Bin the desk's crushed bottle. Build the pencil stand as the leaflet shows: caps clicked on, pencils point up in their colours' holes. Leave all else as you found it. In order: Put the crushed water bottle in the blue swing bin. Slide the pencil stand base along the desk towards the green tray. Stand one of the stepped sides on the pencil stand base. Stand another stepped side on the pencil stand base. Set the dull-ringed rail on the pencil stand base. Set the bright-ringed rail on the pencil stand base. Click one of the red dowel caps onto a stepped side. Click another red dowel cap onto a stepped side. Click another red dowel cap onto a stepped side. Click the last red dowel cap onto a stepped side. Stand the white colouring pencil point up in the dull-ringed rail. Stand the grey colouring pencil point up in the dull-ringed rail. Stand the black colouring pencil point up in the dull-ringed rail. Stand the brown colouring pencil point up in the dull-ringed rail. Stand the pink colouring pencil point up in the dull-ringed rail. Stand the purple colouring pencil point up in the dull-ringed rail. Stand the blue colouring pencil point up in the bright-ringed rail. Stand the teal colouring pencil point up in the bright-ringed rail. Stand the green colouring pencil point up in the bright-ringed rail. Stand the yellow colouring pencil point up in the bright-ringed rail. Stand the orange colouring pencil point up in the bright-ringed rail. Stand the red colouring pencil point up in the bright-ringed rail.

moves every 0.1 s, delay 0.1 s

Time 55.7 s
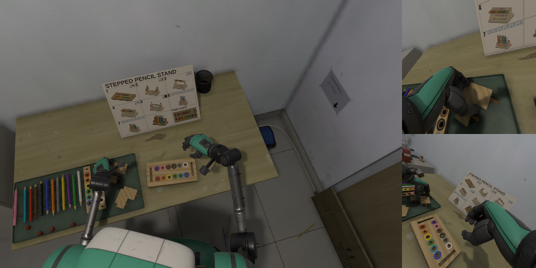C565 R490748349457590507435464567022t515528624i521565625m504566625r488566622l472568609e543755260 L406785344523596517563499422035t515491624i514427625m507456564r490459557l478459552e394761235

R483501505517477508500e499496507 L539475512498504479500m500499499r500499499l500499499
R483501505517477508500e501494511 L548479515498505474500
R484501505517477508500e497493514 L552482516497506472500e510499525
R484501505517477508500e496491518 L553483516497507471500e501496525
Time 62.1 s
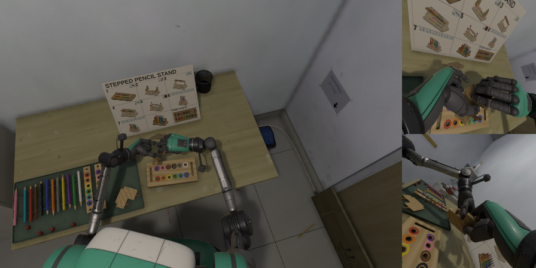C565 R462764356432573510427432498001t517539623i521558625m502552625r487549621l472551609e537746276 L454763358591542499522451416043t515493624i515414625m506457574r490460565l479461558e399759257

R523506496497491485500 L476492499501499504500
R530509495496488480500t501540475m501487492 L492504498504496510500
R535510495495486476500 L511520497506494516500
R536510494495485475500 L527529496508492519500
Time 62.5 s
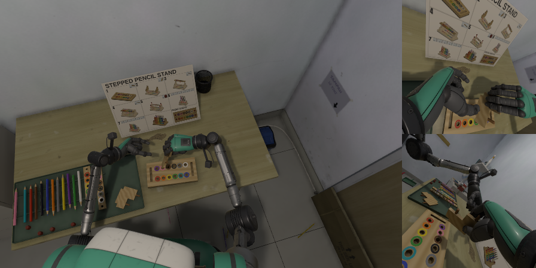C565 R473768353450587498414450489002t518539623i522557625m508553625r488549621l472551609e541738283 L447763358586550504529456415042t515493624i515414625m506457574r490460566l479461560e397759254

R536511494495486475500m496488493 L531530496508493518500
R534511493495486476500 L526524496507494514500
R529512494495488479500 L517515498504496509500
R520515496496491485500m501486492 L510509498502498505500e503501499
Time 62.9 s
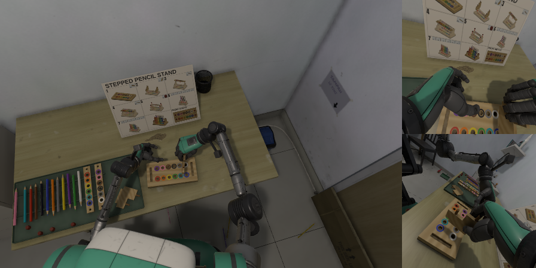C565 R489773350485597484406481473001t517539623i522557625m503553625r488550621l472551609e541728290 L457775356571568517546474415042t515493624i515414625m506457574r490460566l479461560e403761250

R510515498498495492500 L505505499501499503500e497499501
R504512499 L503503499501499502500e497500501
R501507499
R500504499t500540476m500486493 L501500500
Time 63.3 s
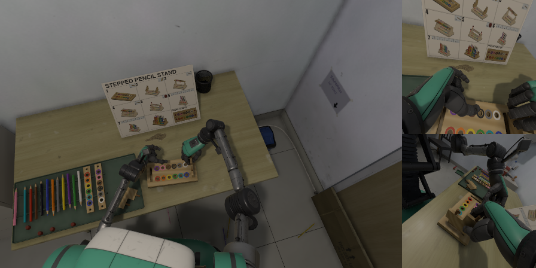C565 R493779349496598480406489467001t517539623i522557625m505553625r488550621l472551609e539727291 L459777356568570520548477415042t515493624i515414625m506457574r490460566l479461560e402761250

R499501500
hold
hold
hold
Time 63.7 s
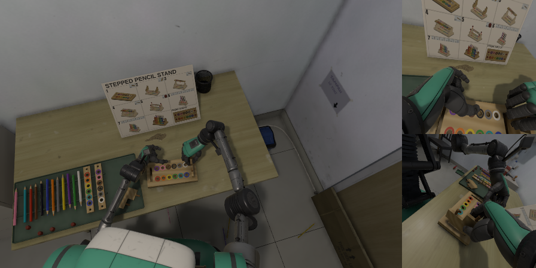C565 R493779349496598480406489467001t517539623i522557625m504553625r488550621l472551609e539727291 L459777356568570520548477415042t515493624i515414625m506457574r490460566l479461560e402761251

R500500500502498502500
R500501500503496504500
R500501500503496504500
R500501499
